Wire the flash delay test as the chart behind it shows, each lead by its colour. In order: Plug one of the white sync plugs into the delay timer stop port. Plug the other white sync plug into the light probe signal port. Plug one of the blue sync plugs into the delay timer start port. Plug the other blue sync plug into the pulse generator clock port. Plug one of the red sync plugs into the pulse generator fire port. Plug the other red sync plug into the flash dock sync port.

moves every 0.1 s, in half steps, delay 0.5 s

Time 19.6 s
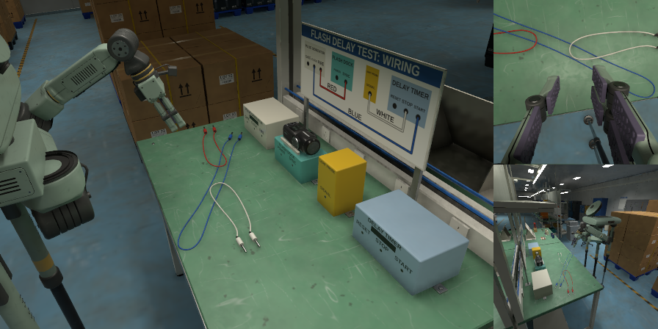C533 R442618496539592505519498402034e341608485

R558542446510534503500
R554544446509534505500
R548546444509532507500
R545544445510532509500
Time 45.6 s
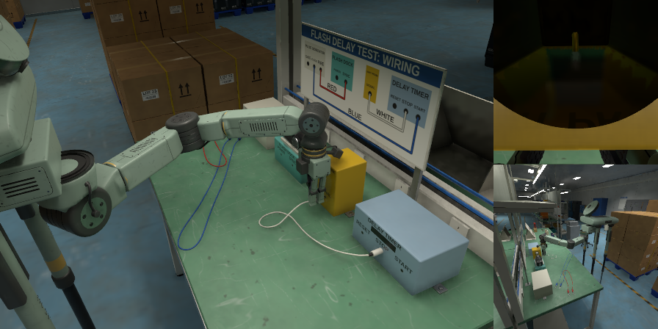C533 R537668461502600501537500407013e450621484

R503500503
R497500499
R497500499
hold
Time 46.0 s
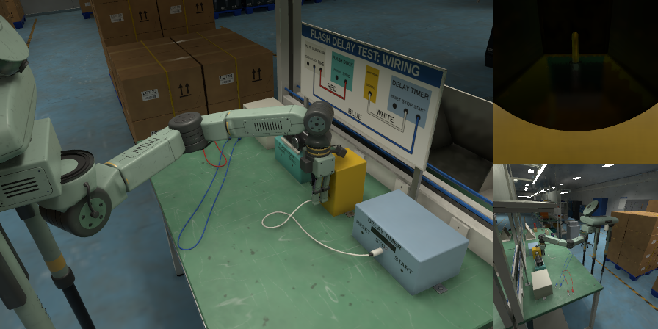C533 R540668462502600501537500407013e452621482

hold
R497500499500500500514
hold
hold
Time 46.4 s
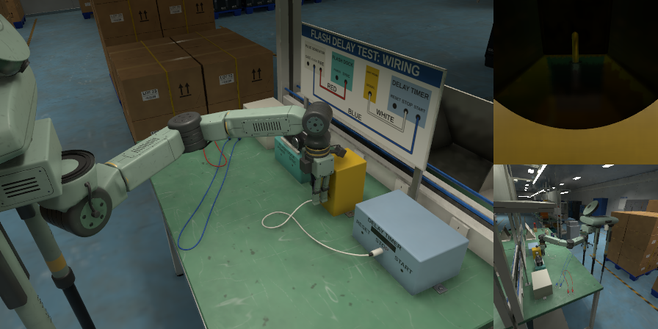C533 R540668462503600502537500407013e451621483

hold
hold
hold
R498496501
R495488498
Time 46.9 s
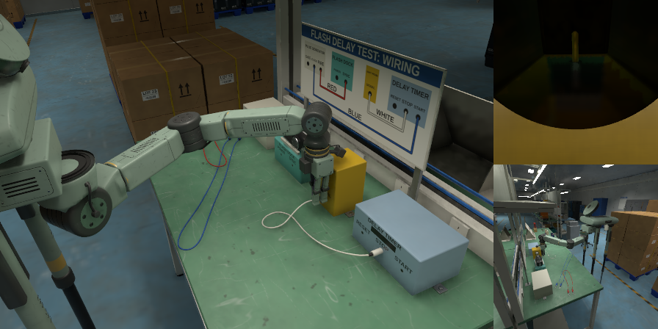C533 R540668462504600502537500407016e451621483

R488476496
R478464494
R464456497503496497500
R453452506509492490500
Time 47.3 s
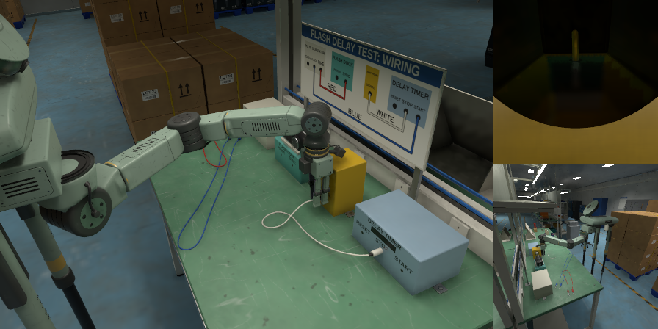C533 R539668462504600502537500407027e451621483

R441452515505488481500
R437460525498486475500
R433470536494484470500
R435484541495484467500e384542538
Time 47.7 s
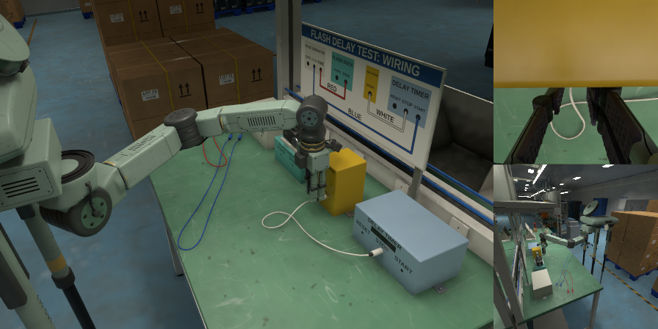C533 R534661461505600503538501408027e447618485

R437494543495484467500e384548528
R438500544497482467500
R436502543498482468500
R435502541498484468500
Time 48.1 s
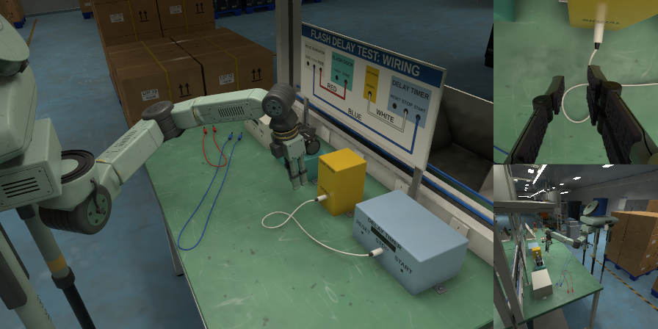C533 R521652467523597505547494412027e426617495

R434504540497486467500
R434504540495486467500
R435504537495484467500
R444504531497486467500
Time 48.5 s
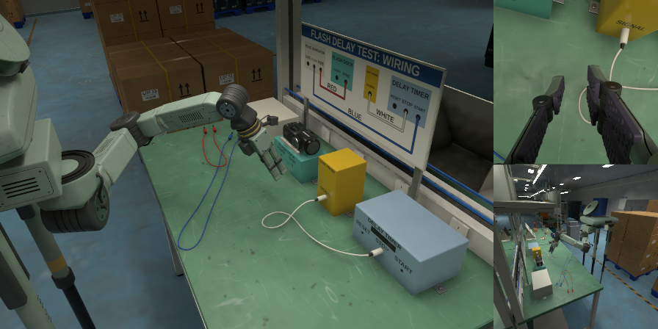C533 R507651476546588508555479419027e399629500

R458504524497488471500
R470504516497490477500
R484502509499494487500
R494500502500498494500
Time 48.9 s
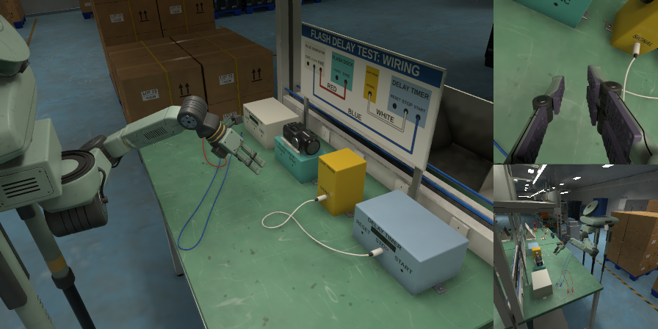C533 R494651484564576512556464425027e378641496

hold
hold
hold
B504506500
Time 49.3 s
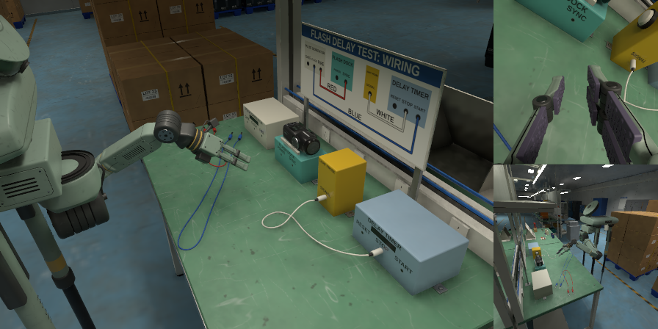C533 R485652488577562517554452431027e361659484

B510515500
B516523500
B520529500
B522532500
B521530500
